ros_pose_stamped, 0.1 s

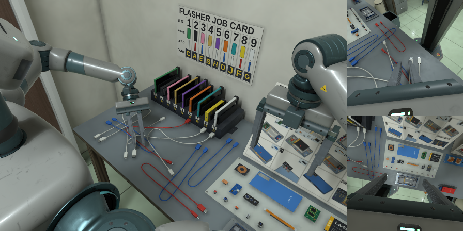R 490 -325 287, 0 0 -100, 0 -100 0, 128. L 459 170 43, -40 -54 -74, -81 59 0, 24. Base. Camera 12 -391 756, 59 50 -64, 64 -77 -1
right_pose: {position: {x: 0.4899, y: -0.3249, z: 0.2874}, orientation: {x: -1.000, y: 0.000, z: 0.001, w: 0.000}}
right_gripper: {position: 0.1280}
left_pose: {position: {x: 0.4591, y: 0.1698, z: 0.0428}, orientation: {x: 0.423, y: -0.832, z: 0.162, w: 0.321}}
left_gripper: {position: 0.0237}
base: {forward: 0.0000, left: 0.0000, turn_left: 0.000}

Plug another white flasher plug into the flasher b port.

right_pose: {position: {x: 0.4898, y: -0.3249, z: 0.2874}, orientation: {x: -1.000, y: 0.000, z: 0.001, w: 0.000}}
left_pose: {position: {x: 0.4411, y: 0.1735, z: 0.0415}, orientation: {x: 0.348, y: -0.866, z: 0.130, w: 0.335}}
base: {forward: -0.0001, left: 0.0000, turn_left: 0.000}
